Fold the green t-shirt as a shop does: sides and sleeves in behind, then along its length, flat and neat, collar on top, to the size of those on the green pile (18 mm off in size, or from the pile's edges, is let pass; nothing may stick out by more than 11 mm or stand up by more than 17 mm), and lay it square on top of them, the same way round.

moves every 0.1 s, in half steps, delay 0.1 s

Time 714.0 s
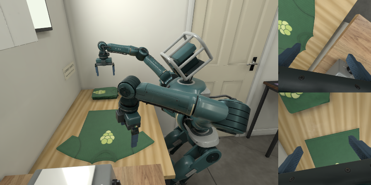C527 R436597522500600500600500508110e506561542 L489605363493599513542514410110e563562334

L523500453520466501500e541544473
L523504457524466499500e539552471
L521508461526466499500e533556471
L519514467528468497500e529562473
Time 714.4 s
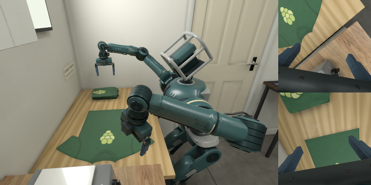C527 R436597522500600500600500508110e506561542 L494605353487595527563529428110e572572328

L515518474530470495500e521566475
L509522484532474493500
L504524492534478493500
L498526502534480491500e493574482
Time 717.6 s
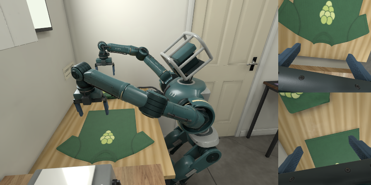C527 R436597522500600501600500508110e506561541 L447600394505599509600495500110e512567362

L494476490488490506500e507480518
L496482494490494504500e504484514
L498488496494496502500e504490510
L498494498498498502500
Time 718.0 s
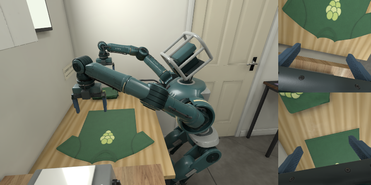C527 R436597522500600500600500508110e506561541 L446595393501600501600499507110e513562366

hold
hold
R498508496 L498510498
R494520490500500500492 L494520498500500500492
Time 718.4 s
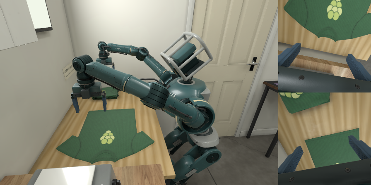C527 R436597522500600500600500508110e506561541 L446595392500600500600500507110e514562367

R489534484 L490534496
R485544480500500500490e486520504 L486546496500500500488
R483552477 L484556497
R481558475498500500493 L482562497498498500493
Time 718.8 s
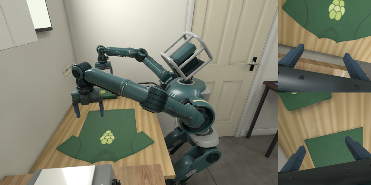C527 R434605518500600501600500508095e504564542 L443603392500600500600500507094e512564365

R479562473e478530499 L480564495
R479562471500500500492e476534497 L480564495500500500492
R479562471 L480564495
R481560473500500500493 L482564497500500500493
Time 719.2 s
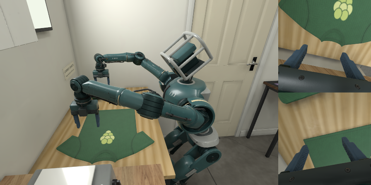C527 R429618512501600500600499508080e499570541 L439617391500600500600500508079e510569363

R481560473 L482564497
R479562473500500502492 L480564495500500500493
R479560473 L480564495
R481560473500500500493 L482564495500500500492
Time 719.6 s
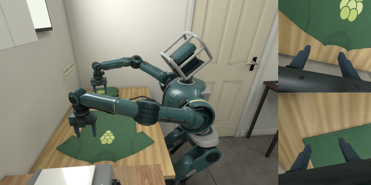C527 R425632506500600500600500508065e494576538 L435631390500600500600500508066e506576362

R481562473 L482564495
R479560473498502500495 L480562497500500502495e486526506
R481554475 L482558497e486524508
R485546478500500502497 L486550496500500500497e488524508
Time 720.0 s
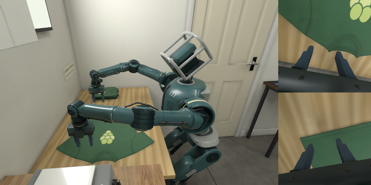C527 R421645500501600499600499507053e489583532 L431645389500600500600500507053e503582363

R489536484 L490538496
R492524488 L492524498
R496512494 L496512500
hold
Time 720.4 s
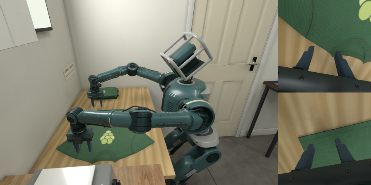C527 R418652497500600500600500507050e487588528 L429652388500600500600500508050e500587364

R500500500
hold
R500502500 L498500500
R500508500 L498506500
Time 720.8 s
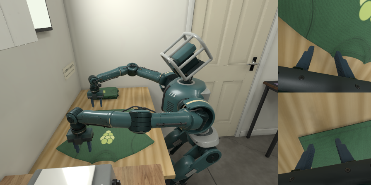C527 R418652497500600500600500507050e487588528 L429652388500600500600500507050e500587365

R500516502 L496516502
R500524504 L494524504
R500528504 L492528504
R500530504 L492528504
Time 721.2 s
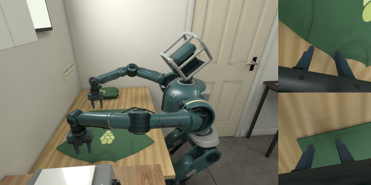C527 R418656497500600500600500507050e486589529 L428656389500600500600500507050e499589365

R500530504 L494528504
R500526504502498498500 L494524504
R500520502 L494518502
R500510500500500500500 L498510502
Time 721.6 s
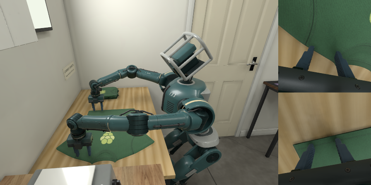C527 R418662498501600500600499508050e486592529 L427661390500600500600500507050e498592367

hold
L500500500
hold
hold
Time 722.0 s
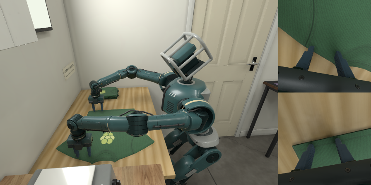C527 R418662498500600500600500507050e486593529 L427662390500600500600500507050e497593367

R500502502 L500502500
R500506502 L500506500
R500508500 L500508500
R500508500 L500508500
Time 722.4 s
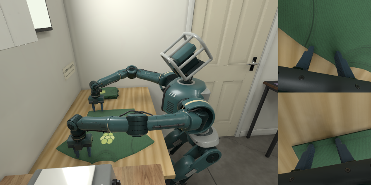C527 R418663498500600500600500507050e486593529 L427663390500600500600500507050e497593367

R500506500 L500506500
R500508500 L500506500
L500508500
L500508500
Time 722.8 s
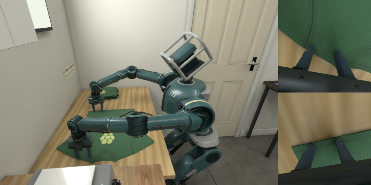C527 R418664498500600500600500507050e485594529 L427664390500600500600500507050e497594367

L498508500
L498508500
L500510500
hold
